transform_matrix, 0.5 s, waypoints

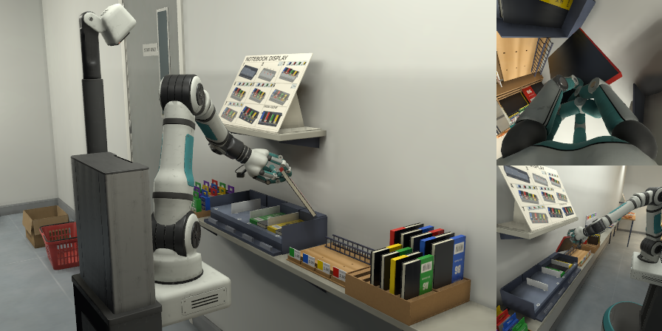R 595 254 257, 79 -30 -53, 45 -32 84, 20, tips 0 -3 143, -14 4 117, 12 22 146, -13 22 147, 20 7 91. Base. Camera -464 -1158 637, 53 82 -19, 84 -55 -2
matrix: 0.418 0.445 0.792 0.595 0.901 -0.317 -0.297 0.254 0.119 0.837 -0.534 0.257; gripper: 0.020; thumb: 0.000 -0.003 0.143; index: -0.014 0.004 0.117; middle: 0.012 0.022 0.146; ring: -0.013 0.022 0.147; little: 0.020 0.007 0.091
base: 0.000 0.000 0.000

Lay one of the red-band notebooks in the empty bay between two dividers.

matrix: 0.120 0.495 0.860 0.595 0.989 -0.135 -0.060 0.406 0.086 0.858 -0.506 0.251; gripper: 0.005; thumb: 0.000 0.017 0.126; index: -0.017 0.006 0.113; middle: 0.005 0.007 0.138; ring: -0.005 0.007 0.139; little: 0.020 0.007 0.094
